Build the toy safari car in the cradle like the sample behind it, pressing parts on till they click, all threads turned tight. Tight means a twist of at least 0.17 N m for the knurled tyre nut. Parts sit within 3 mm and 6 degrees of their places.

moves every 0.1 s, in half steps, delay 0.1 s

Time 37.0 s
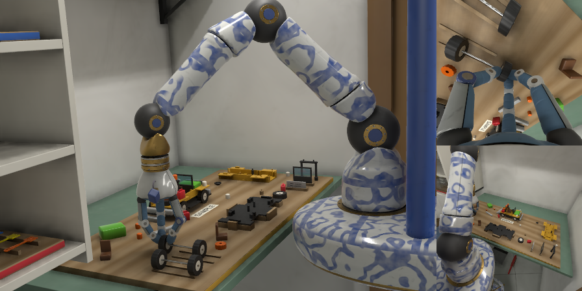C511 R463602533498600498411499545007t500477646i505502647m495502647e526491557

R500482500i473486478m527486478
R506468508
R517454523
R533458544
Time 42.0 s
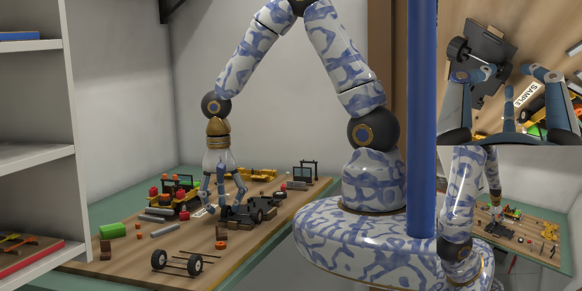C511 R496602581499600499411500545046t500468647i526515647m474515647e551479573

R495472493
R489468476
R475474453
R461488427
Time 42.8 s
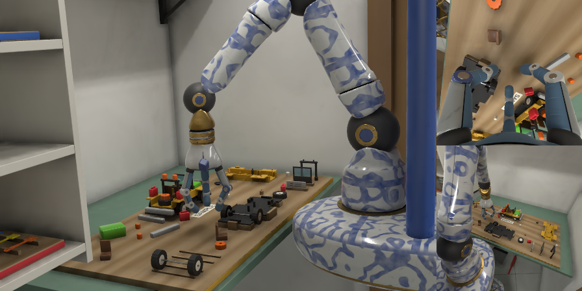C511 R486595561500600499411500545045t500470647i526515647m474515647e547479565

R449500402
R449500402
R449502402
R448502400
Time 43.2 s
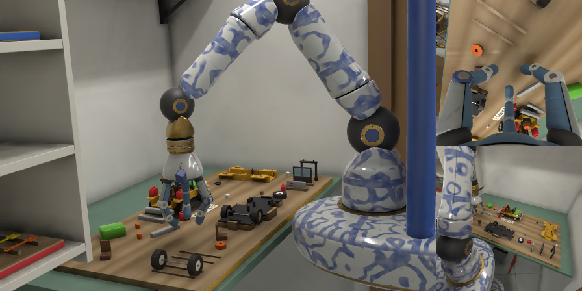C511 R476595540500600500411500545045t500470647i526515647m474515647e537483559

R452500404
R455500410
R463500428e466528475
R475500453
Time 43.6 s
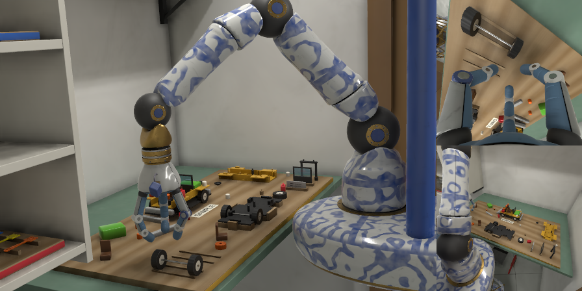C511 R466596520500600499411501546045t500470647i526515647m474515647e528490550

R486500477
R495500490
hold
hold
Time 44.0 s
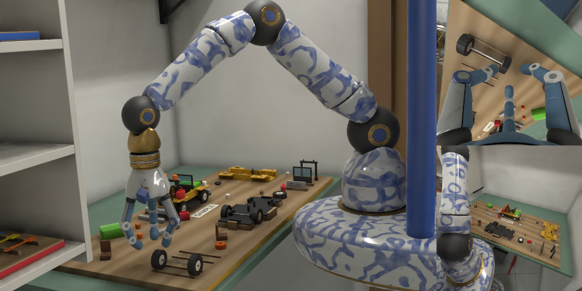C511 R462596513500600499411500546045t500470647i526515647m474515647e524493548

hold
hold
Rt500496500i485492500m515492500
hold
hold
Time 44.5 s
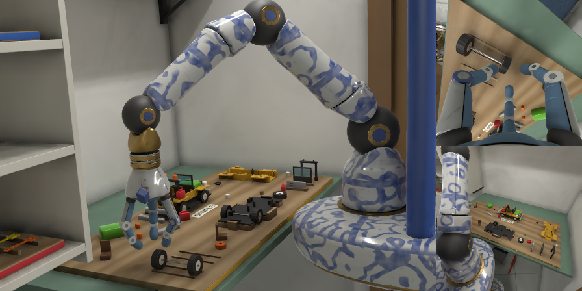C511 R462596513500600499411500546042t500469647i524514647m476514647e524493548

hold
hold
hold
hold
hold
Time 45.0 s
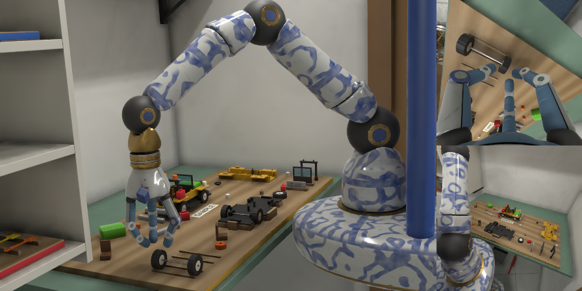C511 R462596513500600499411500546025t500466647i512507647m488507647e524493548

hold
R500512500
R500524500
R500530500
R500526500
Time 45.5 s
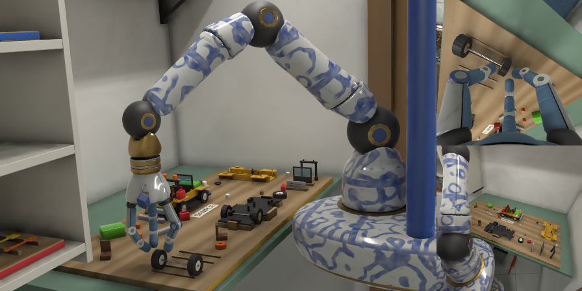C511 R462599513500600499411500546025t500466647i512507647m488507647e523494548

R500516500
hold
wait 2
Rt500506500i495497500m505497500
hold
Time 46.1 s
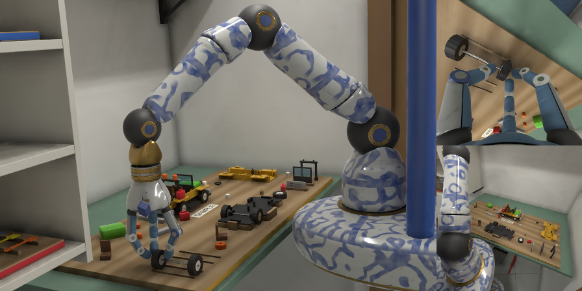C511 R462602513500600499411500546025t500466647i512507647m488507647e522495547

Rt500506500m505497500
Rt500506500i495497500m505497500
Rt500506500
Rt500506500i496498499
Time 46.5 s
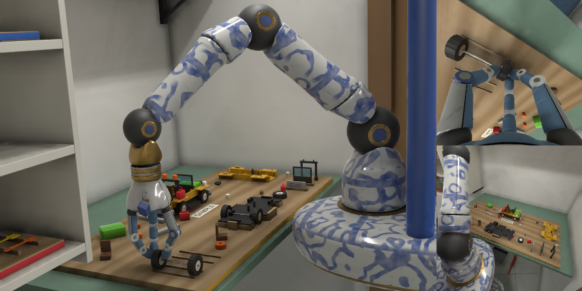C511 R462602513500600499411500546013t500473647i507504647m493504647e522495547

Rt500501499m503498498
Rt500508496i487493492m513493492
Rt500516492i478488483m522487483
Rt500522489i472484476m528484476
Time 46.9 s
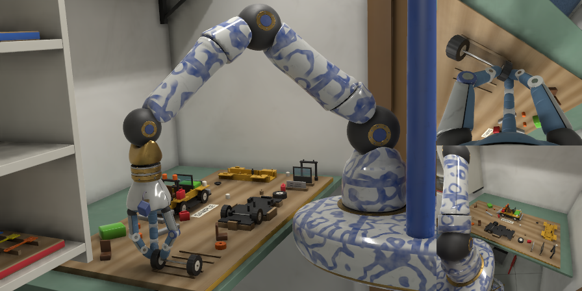C511 R462602513500600499411500546009t500476647i506503648m494503648e522495547

R500492500t500521490i473485477m528485477
R500482500i473486478
R506472511m527486478
R515470530
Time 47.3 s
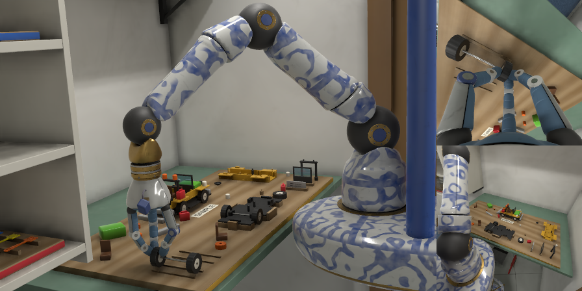C511 R462600513500600499411500546006t500477646i505502646m495502647e522494547

R529474557
R540480578
R548484590
R551486596
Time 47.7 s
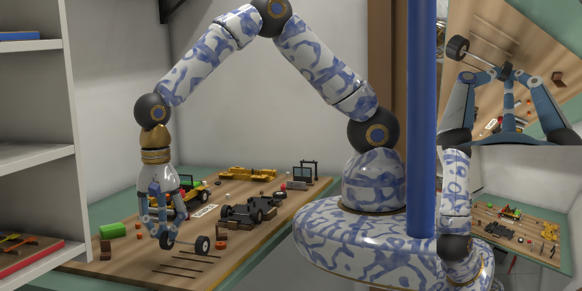C511 R467595524499600499411500545006t500478646i505502646m495502647e530488553

R551486598
R551486598
R549486597
R551488598
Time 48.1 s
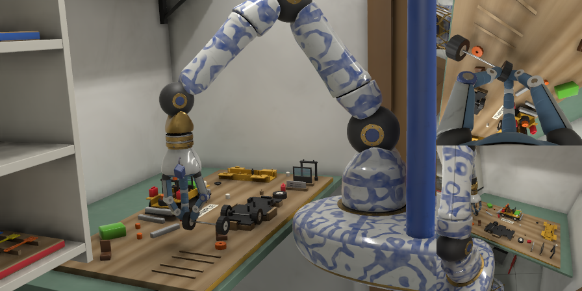C511 R477592544499600499411500545006t500478646i505502646m495502647e541481560

R551488596
R551486596
R549486597
R551486598
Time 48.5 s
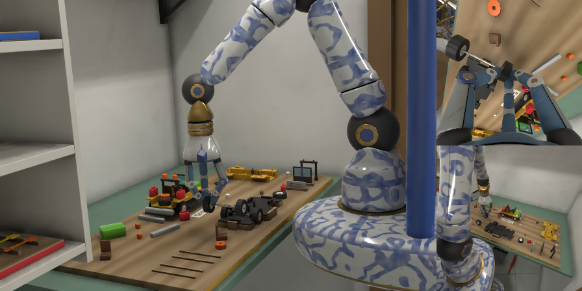C511 R488590565499600499411500545006t500478646i505502646m495502647e552476564

R549486597
R551486596
R549488597
R549488597
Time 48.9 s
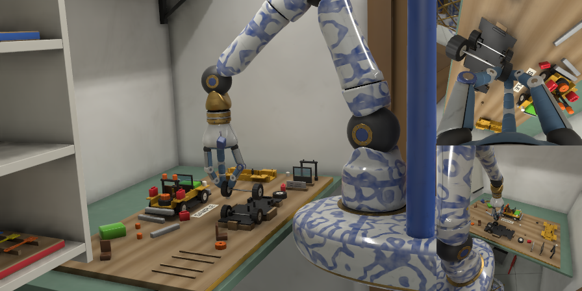C511 R498587586499600499411500545006t500478646i505502646m495502647e560474567

R545504587e515504528
R537530569
R523544546
R509538519
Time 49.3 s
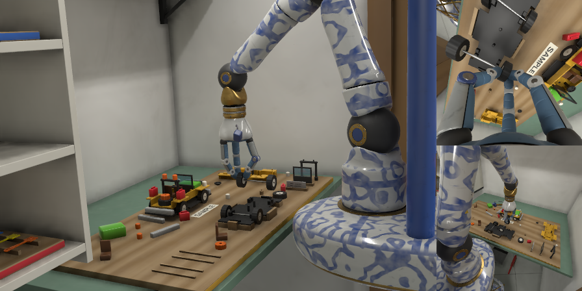C511 R508588604500600499411500545006t500478646i505502646m495502647e563475572

R504524504
R501510499
hold
hold
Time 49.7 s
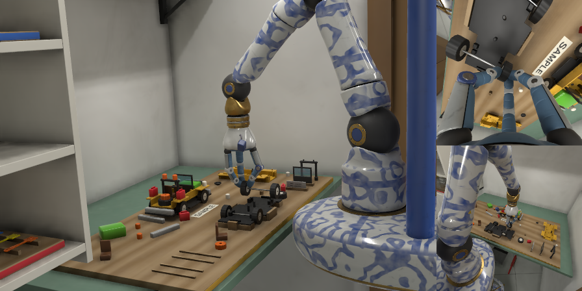C511 R509594607500600500411500545006t500478646i505502646m495502647e561477576

R500500500
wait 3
R500510500
R499520501499498499500
R499526501
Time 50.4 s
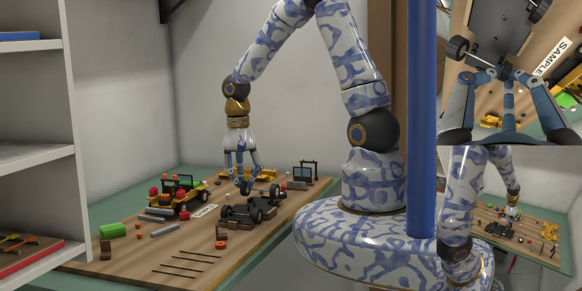C511 R509595607500600500411500545006t500478646i505502646m495502647e560477576

R499526501
R500524500
R500518500
R500510500
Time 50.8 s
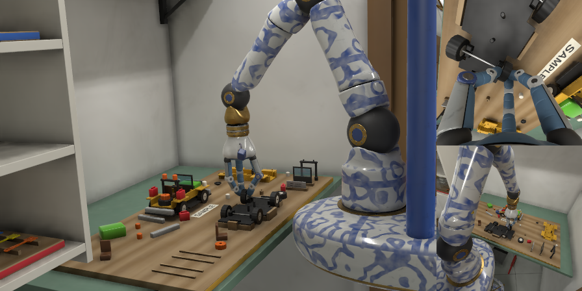C511 R509600607500600499410501544006t500478646i505502646m495502647e557479580

hold
hold
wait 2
Rt500510496i485492490m515492490
Rt500499500i499500500m501500500
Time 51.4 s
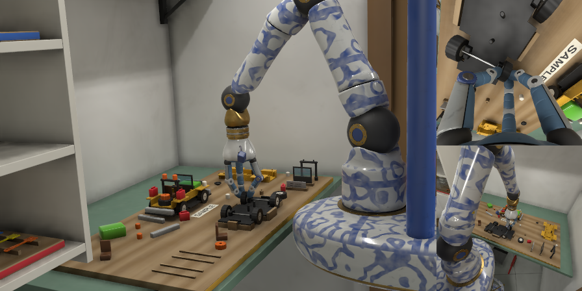C511 R509601607501600499411501545006t500478645i505502647m495502647e557479580

Ri501500500m499500500
Rt500498500i501500500m499500500
Rt500498500i501500499m499500499
Rt500497500i502500499m498500499
